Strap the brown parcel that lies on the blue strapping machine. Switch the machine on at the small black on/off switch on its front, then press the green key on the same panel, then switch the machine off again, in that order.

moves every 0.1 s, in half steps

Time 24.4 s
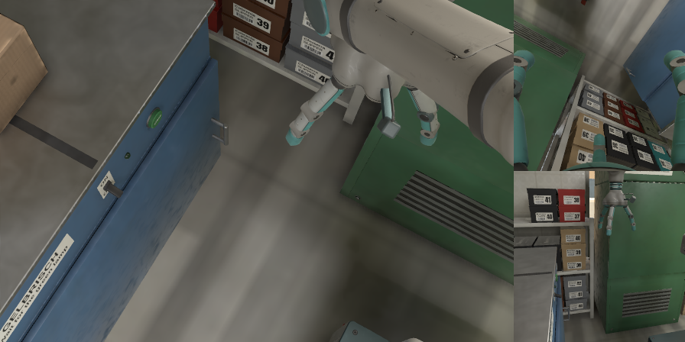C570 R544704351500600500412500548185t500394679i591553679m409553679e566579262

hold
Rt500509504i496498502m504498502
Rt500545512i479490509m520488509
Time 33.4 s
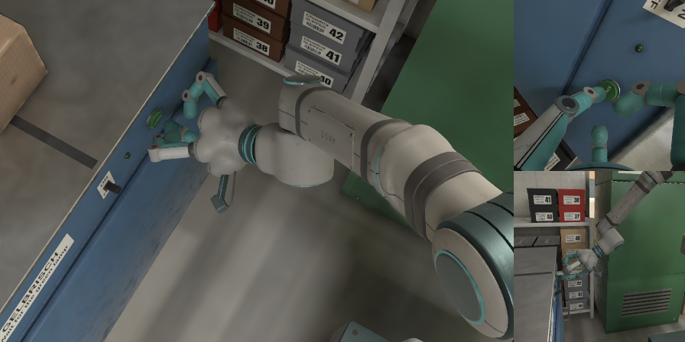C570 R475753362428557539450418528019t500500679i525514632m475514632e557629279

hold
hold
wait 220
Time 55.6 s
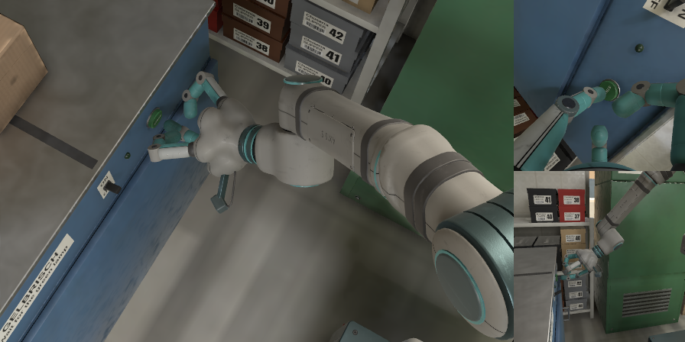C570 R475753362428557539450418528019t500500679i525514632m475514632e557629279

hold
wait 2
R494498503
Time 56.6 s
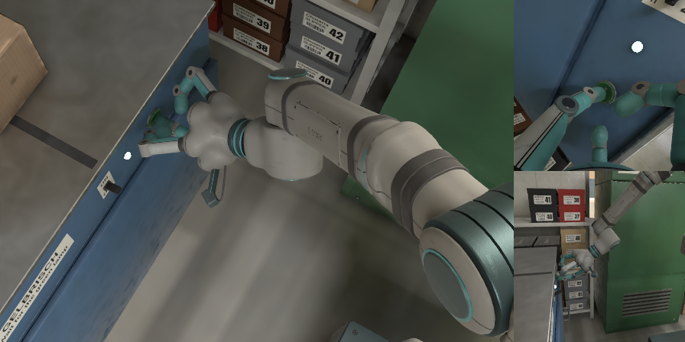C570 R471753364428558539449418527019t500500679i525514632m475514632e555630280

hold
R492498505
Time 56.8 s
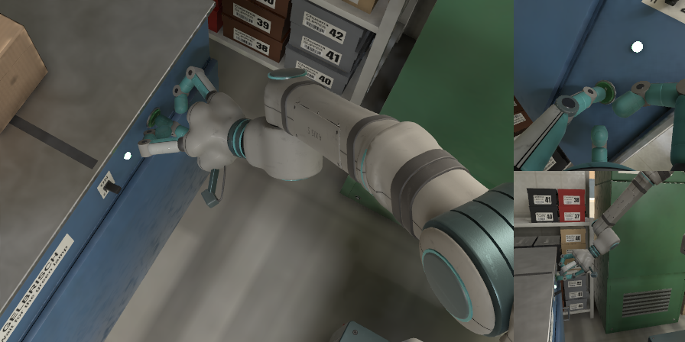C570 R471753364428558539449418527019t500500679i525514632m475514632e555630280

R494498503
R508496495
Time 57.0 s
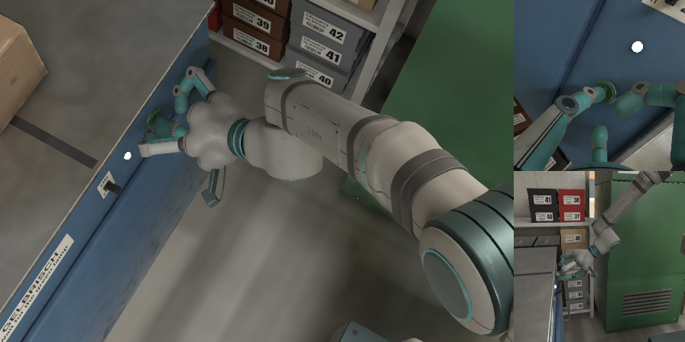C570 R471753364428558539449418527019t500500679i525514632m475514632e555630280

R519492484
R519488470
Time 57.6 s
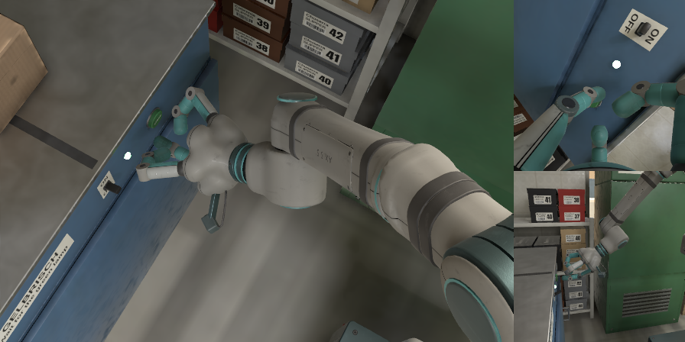C570 R470748351428557539449418527019t500500679i525514632m475514632e557623272

R448476419
R451482432
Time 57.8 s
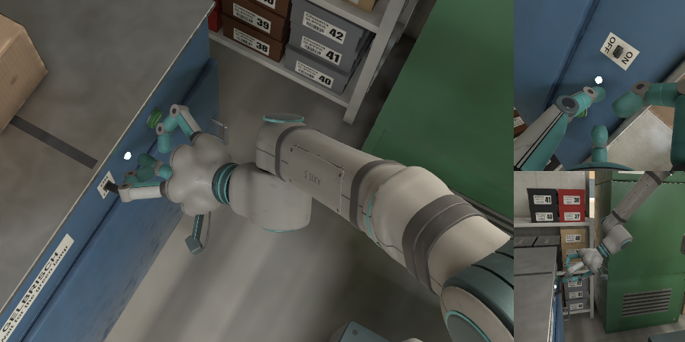C570 R464746342428557540449418527019t500500679i525514632m475514632e555620266

R457490450
R462496465
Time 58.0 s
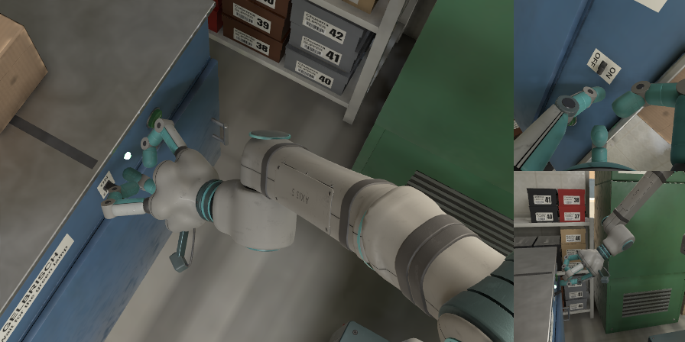C570 R460745336428558540449418527019t500500679i525514632m475514632e554619263

R470502479
R483512490
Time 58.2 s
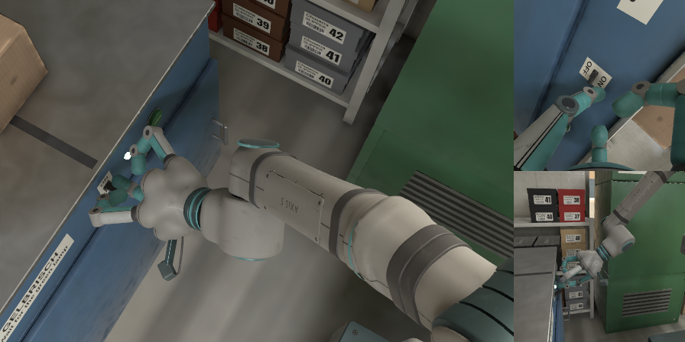C570 R457744334428557540449418527019t500500679i525514632m475514632e553620261

R491518495
R496522498
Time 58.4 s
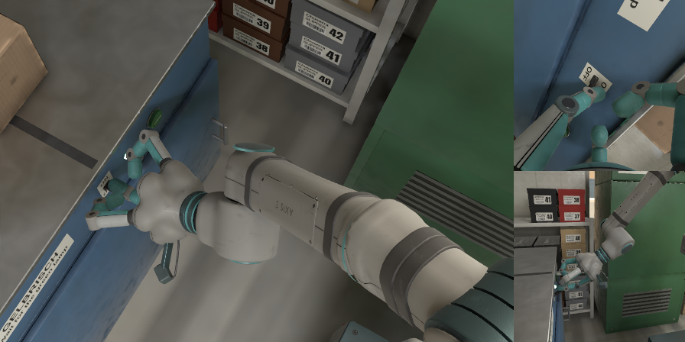C570 R455747333428557539449418527019t500501679i525514632m475514632e552622262

R500526500
R502528500
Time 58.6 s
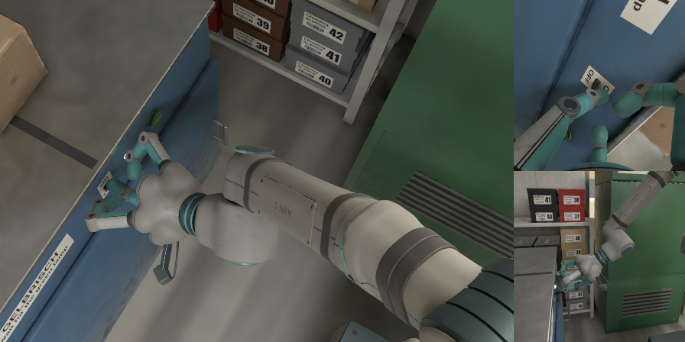C570 R455748333428557539449418527022t500505676i525514632m475514632e552624262

R500528500t500493504
R498520500t500492505
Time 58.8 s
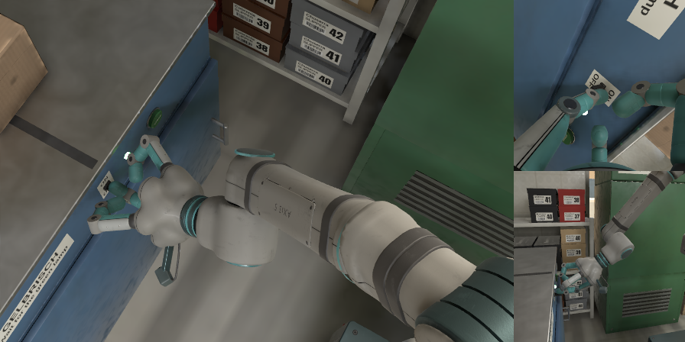C570 R455751333428557539449418527022t500504676i525514632m475514632e551626263

R500514500t500495503
Re495502509
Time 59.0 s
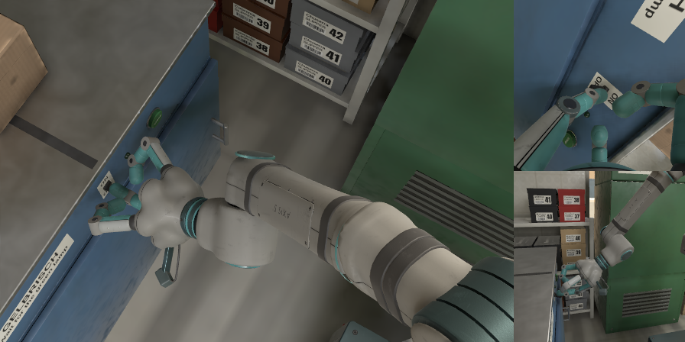C570 R455753333428557539449418527021t500504677i525514632m475514632e551627263

Rt500493504
Rt500492504
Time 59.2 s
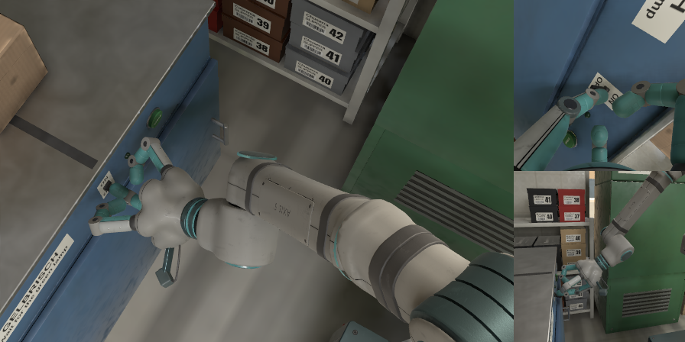C570 R455753333428557539449418527021t500504677i525514632m475514632e551626264

Rt500491505
Rt500490505
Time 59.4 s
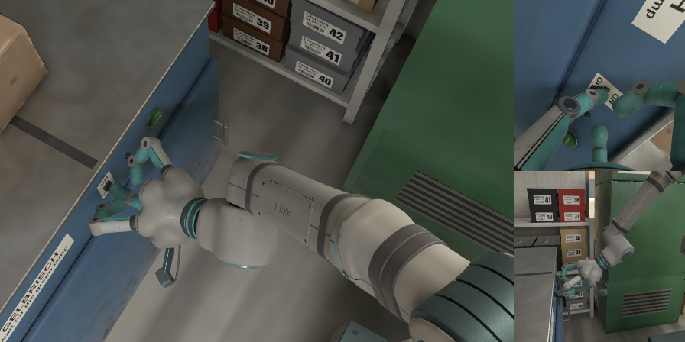C570 R455753333428557539449418527021t500504677i525514632m475514632e551626264

R502504500t500489506
R510498495t500488506
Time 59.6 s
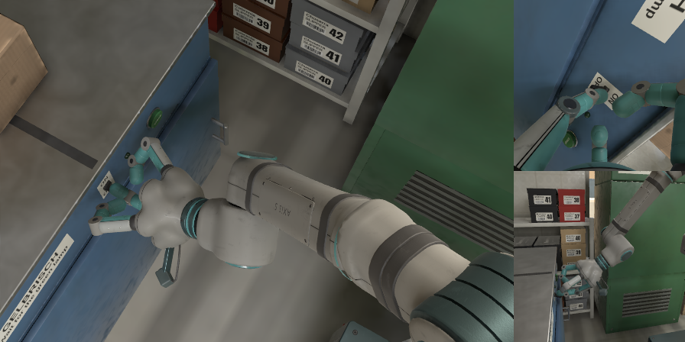C570 R455753333428557539450418526021t500503677i525514632m475514632e551626264

R523492488t500488506
R536486480
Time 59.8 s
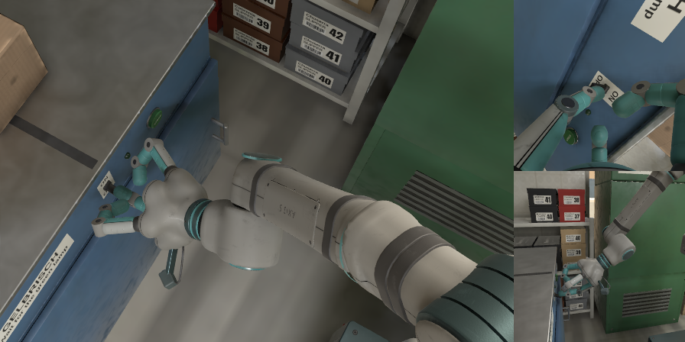C570 R457752332428557539449418527021t500496681i525514632m475514632e552625263

R544482476
R551476471t500505498
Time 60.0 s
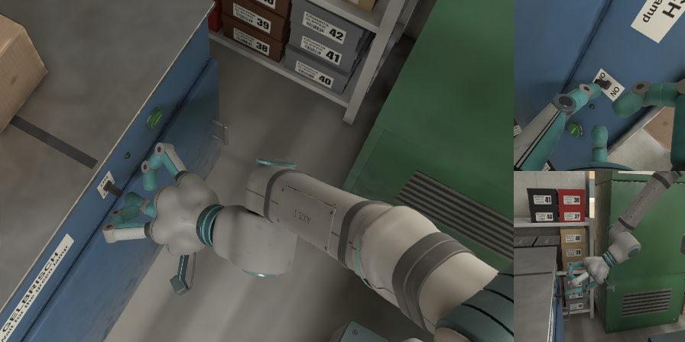C570 R462750329428557539449418527024t500492683i525514632m475514632e555621261

R557472464t500507497
R553474467t500507497
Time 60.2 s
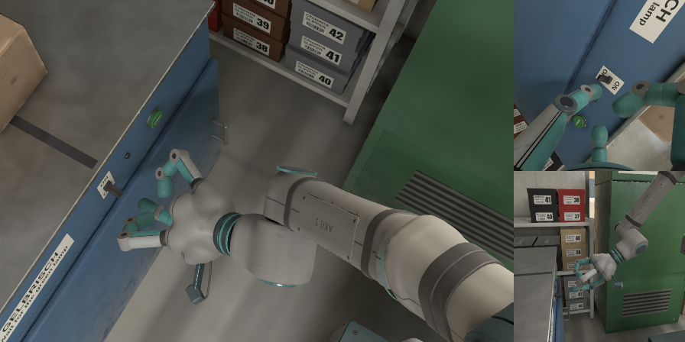C570 R467748326428557539449418527022t500494682i525514632m475514632e559617257

R545478471t500504498
R536482476
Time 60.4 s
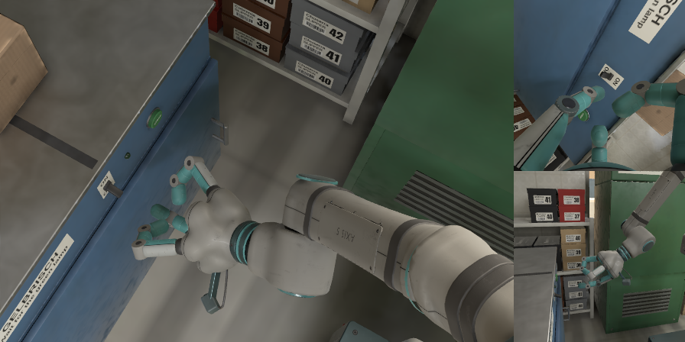C570 R474744322428557539449418527019t500499680i525514632m475514632e563614254

R527486483
R515494490
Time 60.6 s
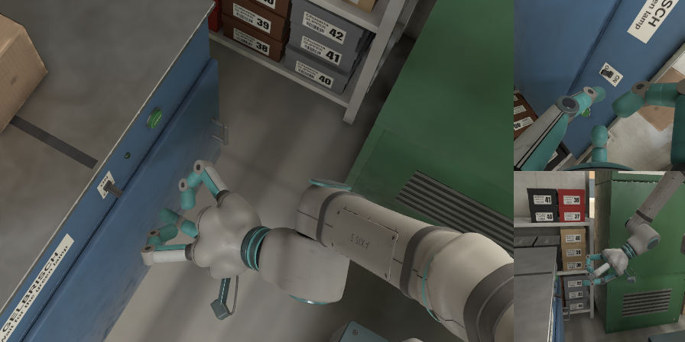C570 R477743320428557539449418527019t500500679i525514632m475514632e565611253

R506498497
hold
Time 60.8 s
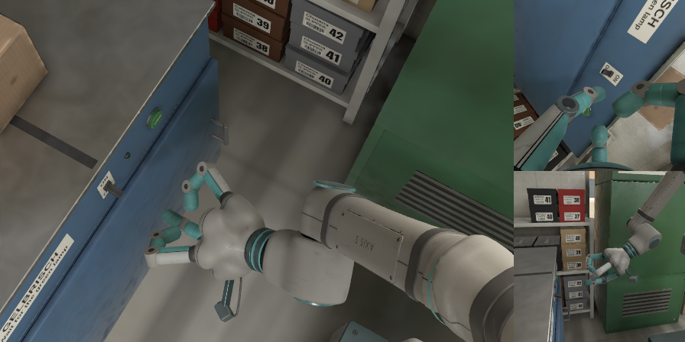C570 R477743319428557539449418527019t500500679i525514632m475514632e565611252

hold
hold
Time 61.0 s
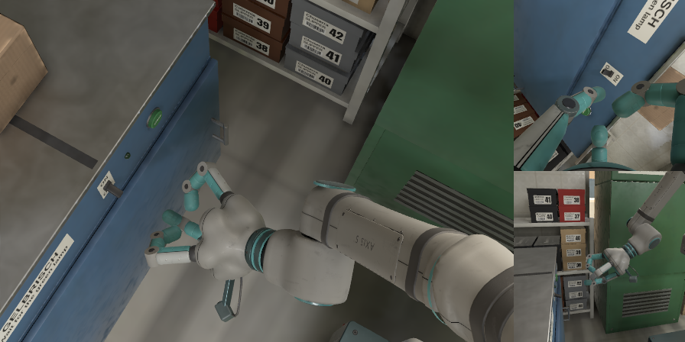C570 R477743319428557539449418527019t500500679i525514632m475514632e565611252

hold
hold
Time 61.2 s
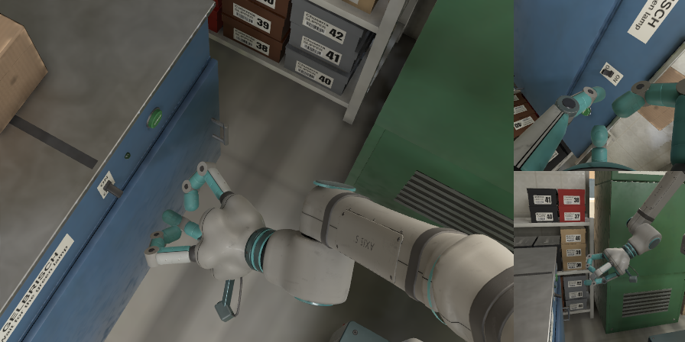C570 R477743319428557539449418527019t500500679i525514632m475514632e565611252

hold
hold
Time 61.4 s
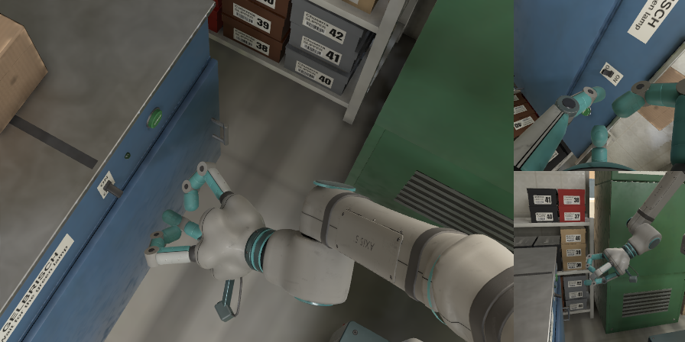C570 R477743319428557539449418527019t500500679i525514632m475514632e565611252

done
